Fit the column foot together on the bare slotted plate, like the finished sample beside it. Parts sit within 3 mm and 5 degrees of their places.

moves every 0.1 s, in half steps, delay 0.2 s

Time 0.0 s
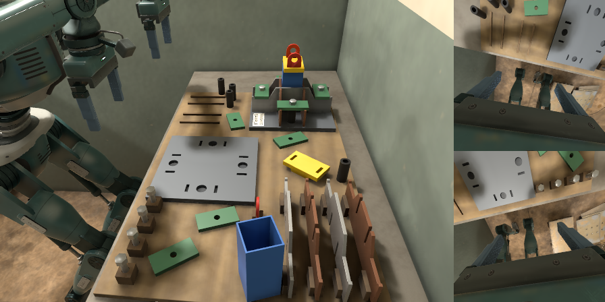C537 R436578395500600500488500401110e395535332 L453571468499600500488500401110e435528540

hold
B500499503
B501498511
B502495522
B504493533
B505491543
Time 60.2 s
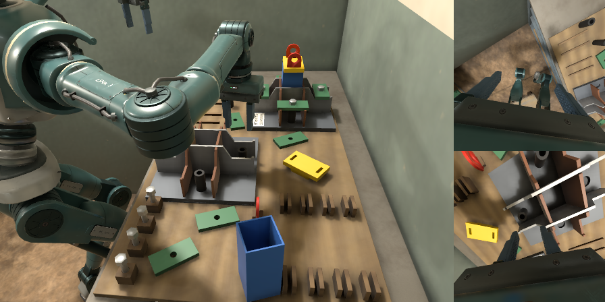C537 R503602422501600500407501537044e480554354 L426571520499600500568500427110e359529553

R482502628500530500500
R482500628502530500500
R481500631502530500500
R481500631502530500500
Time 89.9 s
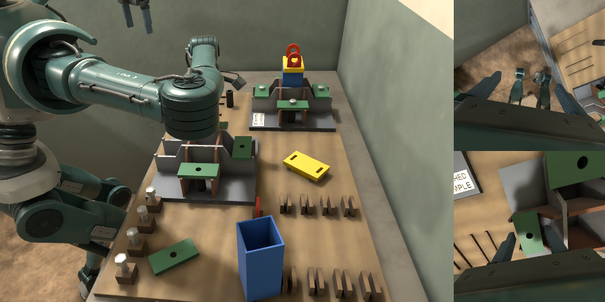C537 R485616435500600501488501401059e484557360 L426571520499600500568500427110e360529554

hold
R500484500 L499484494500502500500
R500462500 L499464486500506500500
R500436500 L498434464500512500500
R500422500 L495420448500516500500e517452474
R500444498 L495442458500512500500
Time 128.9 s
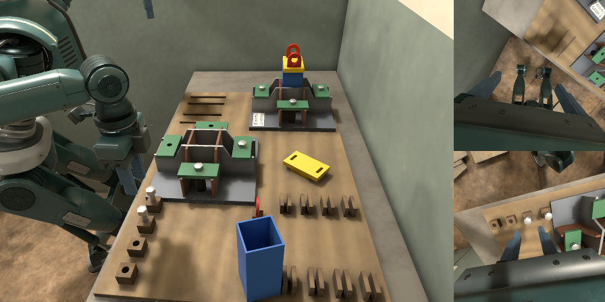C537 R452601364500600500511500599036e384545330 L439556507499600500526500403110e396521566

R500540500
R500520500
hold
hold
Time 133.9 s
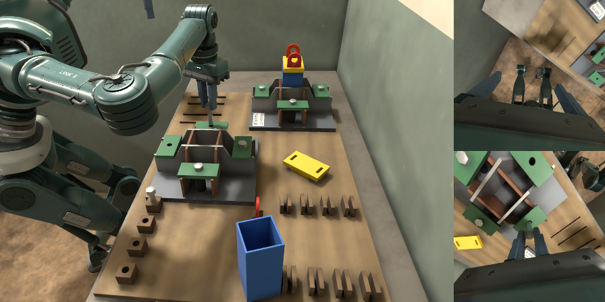C537 R485600435501600499420501560018e458557366 L439556507499600500526500403110e396521566

R500510500
hold
R500502500
hold
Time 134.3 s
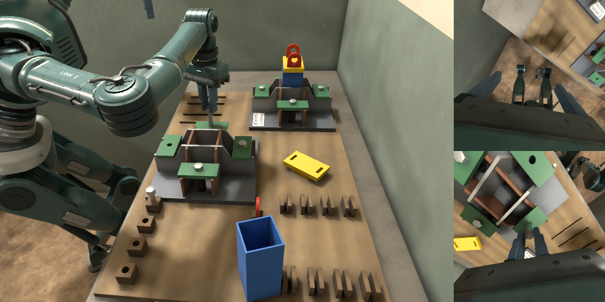C537 R485602435501600499420501560018e458558366 L439556507499600500526500403110e396521566

hold
R498504500
R498510500
R500518500
R500522500
R500528500
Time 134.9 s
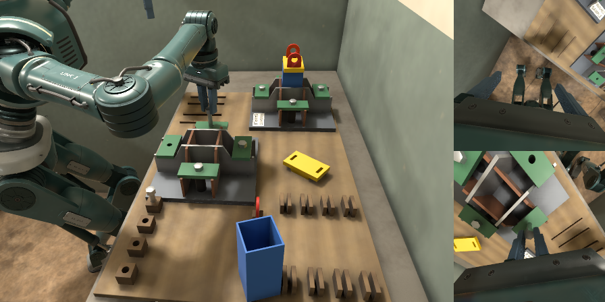C537 R484603435501600499420501560018e457559366 L439556507499600500526500403110e396521566

R500532500
R500530500
R500524500
R500518500
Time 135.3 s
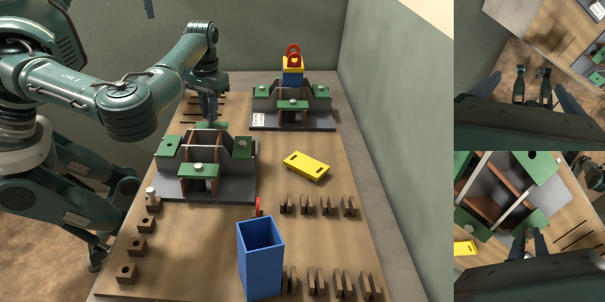C537 R484610435501600499420501560018e457561365 L439556507499600500526500403110e396521566

R500512500
hold
hold
R500500500500500500515
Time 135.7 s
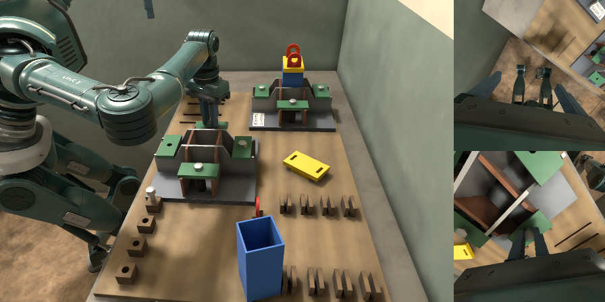C537 R484613435501600499420501560018e457562365 L439556507499600500526500403110e396521566

hold
hold
hold
hold
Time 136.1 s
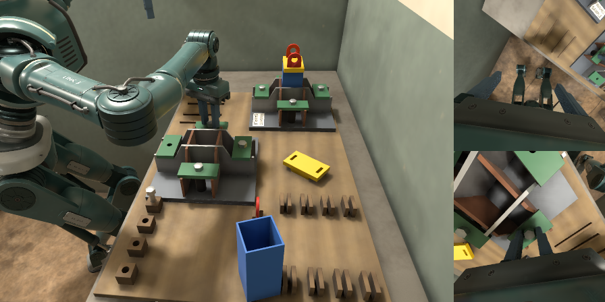C537 R484613435501600499420501560032e457562365 L439556507499600500526500403110e396521566

hold
R498484498500498500500
R494464491500494500503
R483446467500484500500
R469440439500470500500
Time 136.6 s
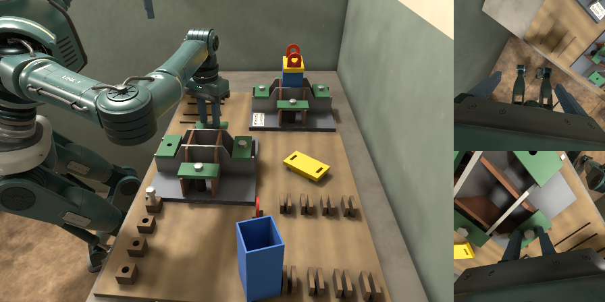C537 R484611435501600499419501559033e457562365 L439556507499600500526500403110e396521566

R453458412500456500500
R443484396500446500500
R439498386500440500500
R437502387498440502500
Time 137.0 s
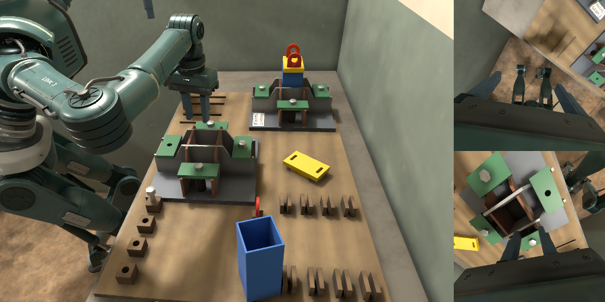C537 R475601417502600500405502532036e444557349 L439556507499600500526500403110e396521566

R437500387498440502500
R439500388500440502500
R443500394500444500500e360486456
R449502406500450500500e374494474
